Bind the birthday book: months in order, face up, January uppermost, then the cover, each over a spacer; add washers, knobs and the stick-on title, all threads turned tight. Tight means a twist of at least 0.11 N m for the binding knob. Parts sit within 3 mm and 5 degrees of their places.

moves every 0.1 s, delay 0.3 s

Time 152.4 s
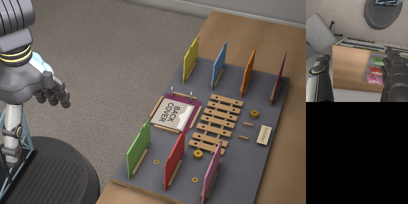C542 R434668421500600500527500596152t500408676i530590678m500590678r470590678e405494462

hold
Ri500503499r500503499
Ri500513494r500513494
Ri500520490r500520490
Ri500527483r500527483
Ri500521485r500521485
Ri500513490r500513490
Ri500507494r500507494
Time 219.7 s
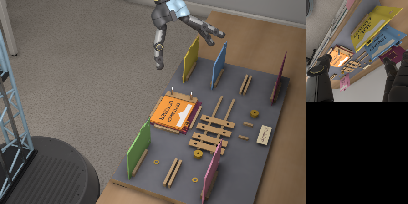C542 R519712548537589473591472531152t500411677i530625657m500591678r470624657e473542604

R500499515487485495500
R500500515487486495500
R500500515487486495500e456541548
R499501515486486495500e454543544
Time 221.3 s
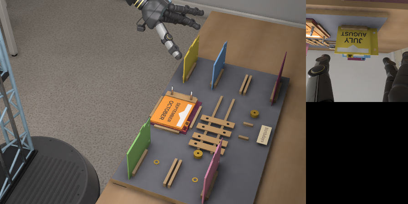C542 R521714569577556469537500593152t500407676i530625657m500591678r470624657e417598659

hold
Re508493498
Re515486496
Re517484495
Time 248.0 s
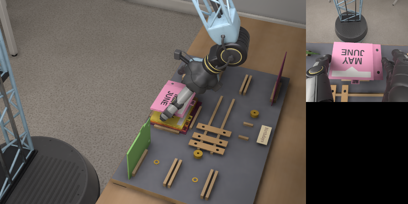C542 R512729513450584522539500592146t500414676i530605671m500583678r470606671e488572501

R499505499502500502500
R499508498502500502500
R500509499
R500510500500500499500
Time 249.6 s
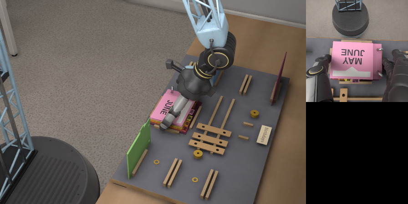C542 R512738513460590518539499592149t500413676i530605671m500585678r470606671e488572501

hold
R502495499m500501500
R504486498
R508477496500503499500i500502499r500502499
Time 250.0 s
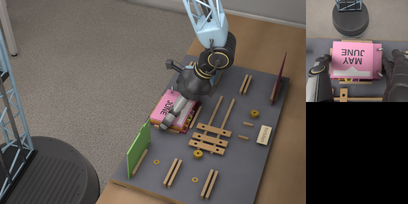C542 R512738513460590518539499592152t500410676i530605671m500586678r470606671e488572501

R510473494498507499500i500511493m500502500r500510493
R512475492497512499500t500500499i500514490r500514490
R512480491495516498500t500498499i500516488m500499500r500516488
R512486490495518498500t500501499m500494500
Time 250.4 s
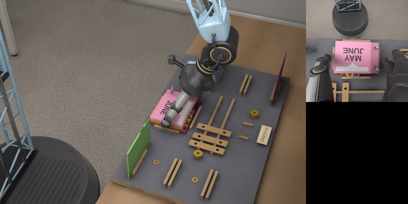C542 R514734512461590518540499592152t500410677i530606671m500587678r470606671e487568501

R512489491494519498500t500505499m500491500
R510492491494519498500t500509500m500490500
R511492491494519498500t500511500m500490500
R511493490494519498500t500510500m500490500
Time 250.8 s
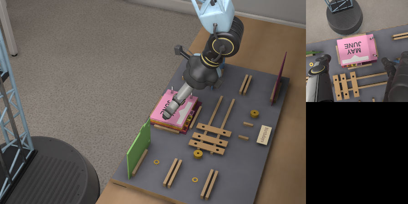C542 R519725508468593521561503580150t500410676i530624658m500584678r470624657e486560500

R511494491494519497500t500508500m500490500
R510496491494519497500t500507499m500489500
R510496491494519497500t500507499m500489500
R510498491494519498500t500507499m500489500
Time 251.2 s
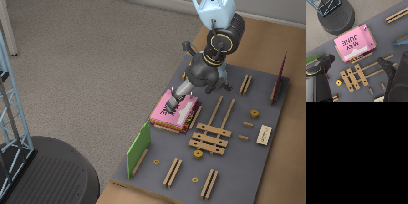C542 R524722504476595520580507560125t500423676i530625657m500571678r470625657e485555500

R511499491494519498500t500508500m500495500
R511501491494519497500t500509500m500495500
R511501491494518497500t500509500m500495500
R510502491494519497500t500510500m500496500
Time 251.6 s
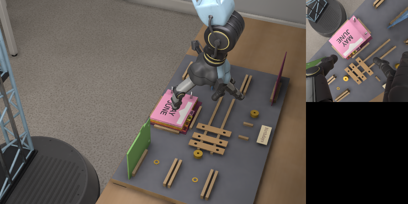C542 R528721501484597518592508538106t500430676i530625657m500559678r470625657e485552503

R511503492494519498500t500499500
R511504492493519498500t500500501i500498502m500494500r500497502
R511505492493519497500t500499500i500500499m500499500r500499500e508504522
R511506492494519497500t500504500r500501499
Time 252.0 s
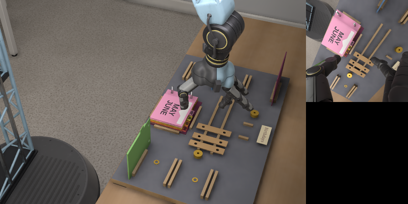C542 R533722497492599512599507508089t500441676i530625657m500553678r470625657e486551506

R511507492494518497500t500506499i500501499m500502500
R510509493494516498500t500506500
R508512494495514498500t500502500i500503497m500496500r500498502
R506516496497510498500t500502500i500504496m500501500r500499500
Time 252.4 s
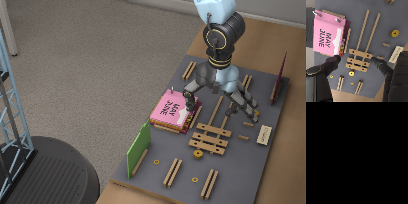C542 R538724493498600506598503480087t500440676i530621660m500551678r470624657e489553514

R503519497498505499500r500500499
R501515499r500501499
hold
hold
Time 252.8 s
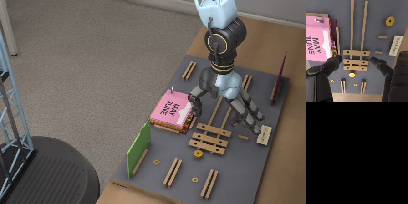C542 R541729491501600500593499463083t500444676i530621660m500551678r470623658e491558519

hold
hold
R501507500
R501513500
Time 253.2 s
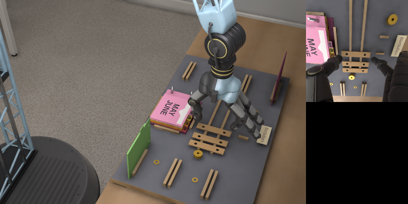C542 R541732491501600499593499463084t500445676i530621660m500552678r470625657e492562520

R500516500
R500512500
R499506500500501499500
hold
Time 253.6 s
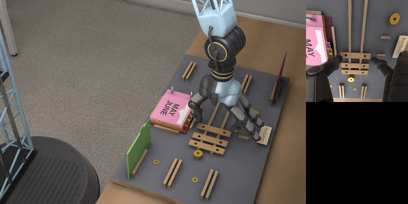C542 R541735491501600499593499463084t500445676i530621660m500552678r470624657e492564520

R499500500
Rt500502500i500504497m500498500
Rt500505500m500495500
R500500500
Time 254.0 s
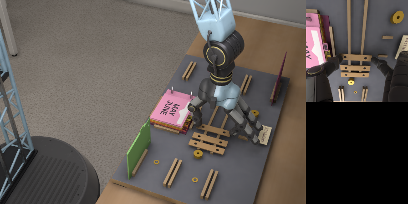C542 R541738491501600499593499462084t500445676i530621660m500552678r470624657e493567519

Rt500505500m500495499
Rt500505498m500495497
Rt500505496m500495494
Rt500502500i500498501m500494500r500498501
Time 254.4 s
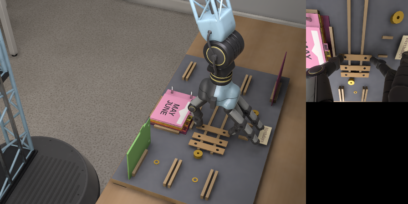C542 R541738491501600499593499462077t500448676i530624657m500548678r470624657e493566519

Rt500503501i500495505m500493502r500494505
Ri500493506r500494505
Rt500506501i500493506m500491497
Ri500494504m500492496r500494504
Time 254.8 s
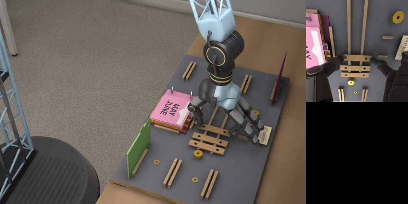C542 R541738491501600499593499462076t500449674i530623658m500548676r470623658e493567519

Ri500496503r500494505
Ri500496503r500495504
Ri500496503r500496503
R500495500
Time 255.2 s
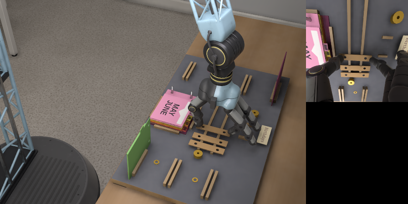C542 R541738491501600499593499462076t500448676i530615665m500547675r470616664e493567519

R499488501
R496483506
R490483516
R484485526
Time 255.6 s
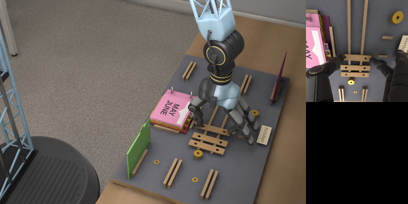C542 R541737491501600499593499462076t500449676i530611668m500548675r470611667e492566519

R479486534
R475488539500500501500
R473488542
R474488542
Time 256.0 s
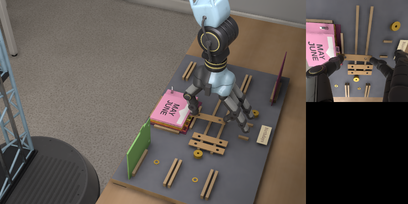C542 R538731497502600499593498462076t500449676i530611668m500548675r470611667e492558522

R474489540500501501500
R476491536
R481494531
R486500522
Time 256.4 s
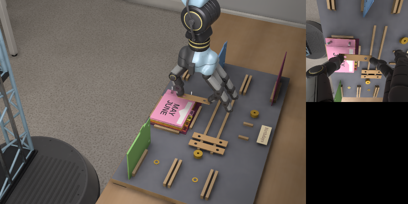C542 R526725515501600499593498462076t500449676i530611668m500548675r470611667e490548531

R492507512
R497510505
hold
R500502500
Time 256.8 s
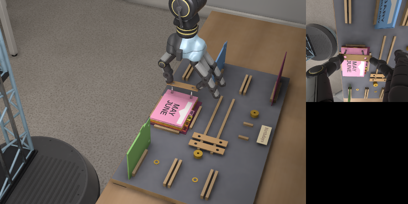C542 R519723525501600499592499461076t500449676i530611668m500548675r470611667e489543538

hold
hold
R500501500500500501500
R501503501500500502500
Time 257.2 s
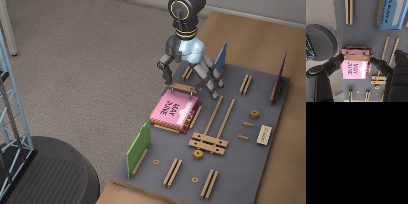C542 R518726527500600499592499461076t500449676i530611668m500548675r470611667e490545538

R501505501500499502500
R500507500
R500509500
R500512500
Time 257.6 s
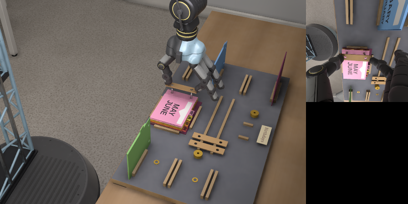C542 R518727527499600499592500461076t500449676i530611668m500548675r470611667e490545539

R500514500
R500514500t500505499m500494499
R500510500t500502500m500498500
R500506500t500499500m500500501
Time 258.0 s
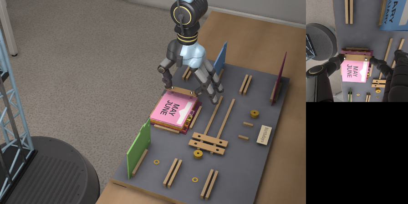C542 R518731527498600499593501462076t500449676i530611668m500548675r470611667e491549540

Rm500501501
Rt500499500m500501502
Rt500499500m500502503
R500500499t500497500m500503502
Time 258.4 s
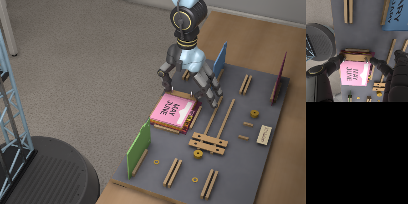C542 R518734527498600499593502462077t500448676i530611668m500548675r470611667e492553539

Rt500494500i500504497m500506501r500504497
Rt500494500i500509493r500509494
R500499500t500496500i500511492m500503500r500510492
R500491500i500509493m500499500r500508494
R499481500m500499500r500504497
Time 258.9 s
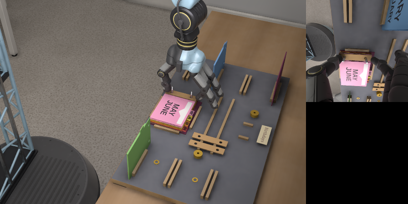C542 R518735527498600499593501462086t500444676i530613666m500553678r470613666e492553539

R497476496499497498500t500501500i500502498
R493477492498493497500t500498500i500502498m500503500r500503497
R489482486497489494500t500495500m500506500
R488486482496486493500t500491500m500510500
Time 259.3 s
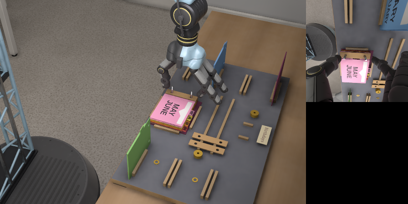C542 R518731527498600499593501462090t500441676i530623659m500554678r470621660e492550539

R485488480495484492500t500489500m500511500
R485488479495483491500t500488500m500511500
R484488479495483490500t500488500m500511500
R485488478495483491500t500489500m500511500
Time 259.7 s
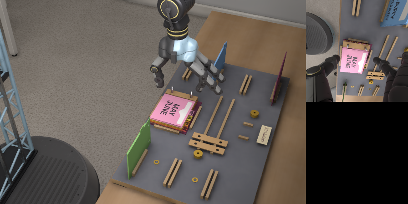C542 R514723521508600495597491479103t500436676i530625657m500562678r470624657e488541533

R485488478495483491500t500492500m500511500e488492464
R485488479495483491500t500490500m500511500e487493464
R484489479494484491500t500486500m500511500e489496468
R484490478494484491500t500491501m500509500e491498475
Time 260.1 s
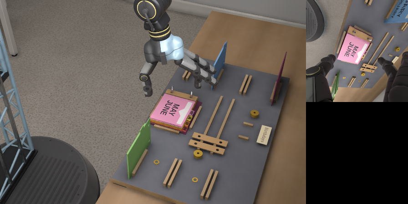C542 R509718512523597491597478504130t500422676i530625657m500576678r470624657e484535520

R484491478493484492500e494501481
R484493477491484492500t500498499e497503487
R484493477490485492500t500498499
R483494477489485493500
